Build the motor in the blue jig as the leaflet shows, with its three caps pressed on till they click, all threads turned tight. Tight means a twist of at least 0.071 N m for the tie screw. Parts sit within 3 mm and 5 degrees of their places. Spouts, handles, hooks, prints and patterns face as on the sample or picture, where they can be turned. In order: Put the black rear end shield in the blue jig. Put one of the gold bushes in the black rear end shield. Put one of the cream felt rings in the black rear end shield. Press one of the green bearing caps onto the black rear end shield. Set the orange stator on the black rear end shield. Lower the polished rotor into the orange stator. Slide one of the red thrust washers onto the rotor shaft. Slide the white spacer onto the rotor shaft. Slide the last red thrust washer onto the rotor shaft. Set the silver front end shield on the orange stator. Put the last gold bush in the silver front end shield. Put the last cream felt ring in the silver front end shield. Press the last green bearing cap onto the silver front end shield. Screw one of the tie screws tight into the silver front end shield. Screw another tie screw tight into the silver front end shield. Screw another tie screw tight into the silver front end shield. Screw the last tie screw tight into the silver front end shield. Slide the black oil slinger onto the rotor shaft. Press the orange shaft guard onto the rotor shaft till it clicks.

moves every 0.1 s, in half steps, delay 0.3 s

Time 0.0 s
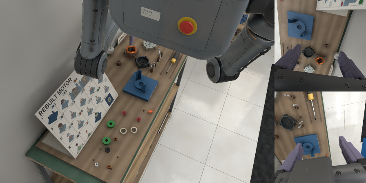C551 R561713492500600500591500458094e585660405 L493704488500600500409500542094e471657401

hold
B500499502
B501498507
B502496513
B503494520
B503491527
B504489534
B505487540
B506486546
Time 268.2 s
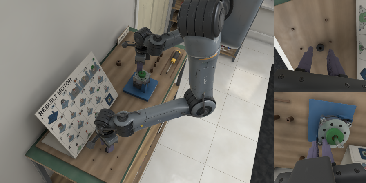C551 R518747482500600500484500401014e595687504 L483764377500600500435500576036e568685386

hold
hold
R500486500500472500500
R500474500500442500500
R500480502500416500500
R500492500500396500500
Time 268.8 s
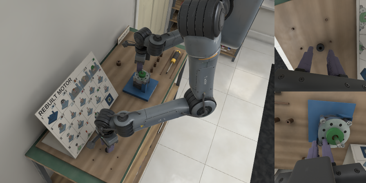C551 R518747482500600500485500401014e595687503 L483764377500600500435500576036e568685386

R500498498500386500500
R500500498500384500500
R500500500498384500500
R500500500498386500500
R500500500500386502500
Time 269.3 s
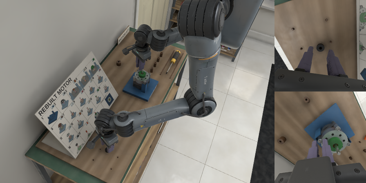C551 R518743482500600500560500420014e598687508 L483764377500600500435500576036e568685386

R500500500500384502500
R500500500500384500500
R500500500500384500500
R500500500500384500500
R500500500500384500500
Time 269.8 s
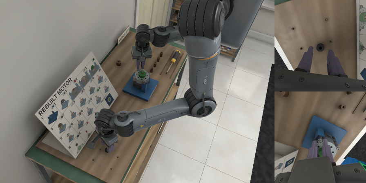C551 R518743482500600500596500529014e604687506 L483764377500600500435500576036e568685386

R498500500500386500500
R498500500500386500500
R500500498500384500500
R502500500500384500500
R502500500500384500500
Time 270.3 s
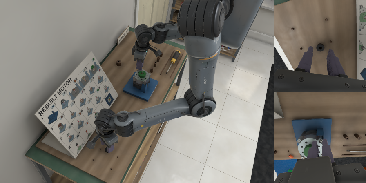C551 R518743482500600500518500598014e606687503 L483764377500600500435500576036e568685386

R500500500500384500500
R498500500500386500500
R498500500500384500500
R500500500500384500500
R502500500502384500500
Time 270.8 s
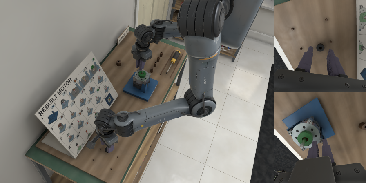C551 R518743482500600500420500560014e605687499 L483764377500600500435500576036e568685386

R500500500502384500500
R500500500500386500500
R498500500500386498500
R500500500500384500500e487500485
R500500500500384500500e499500494
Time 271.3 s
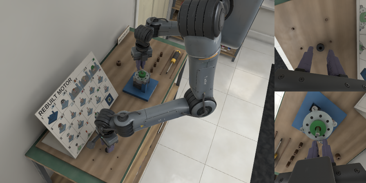C551 R518743482499600500410500456014e601687495 L483764377500600500435500576036e568685386

R502500500500384500500e502500498
R500500498500386500500e500500500
R500504500500390500500e499500504
R500516500500408500500
R500524500500434500493
